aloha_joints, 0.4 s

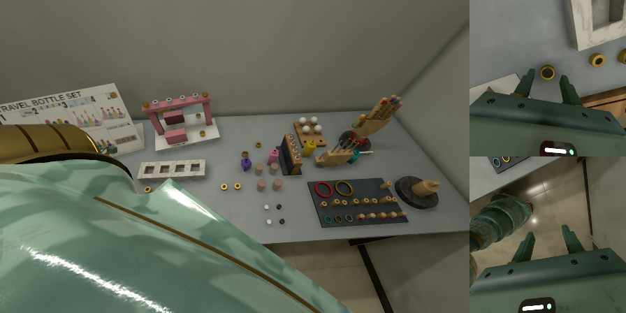R joints 83 84 -87 126 117 -103 43, 331 -378 273, -1 0 -100, 51 -86 0, 54. L joints -34 17 57 99 75 -108 -7, 57 582 44, 1 0 -100, 10 -99 0, 50. Torso joints 439. Base. Head 35 56. Camera 94 41 664, 46 32 -83, 57 -82 0
[-0.596, 0.300, 0.991, 1.730, 1.302, -1.888, -0.128, 0.46, 1.440, 1.466, -1.513, 2.198, 2.043, -1.789, 0.755, 0.50, 0.439, 0.000, 0.000, 0.000, 0.611, 0.974]

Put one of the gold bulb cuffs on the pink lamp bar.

[-0.551, 0.290, 0.959, 1.637, 1.216, -1.800, -0.199, 0.46, 1.440, 1.465, -1.514, 2.198, 2.042, -1.788, 0.755, 0.50, 0.439, 0.000, 0.000, 0.000, 0.610, 0.974]
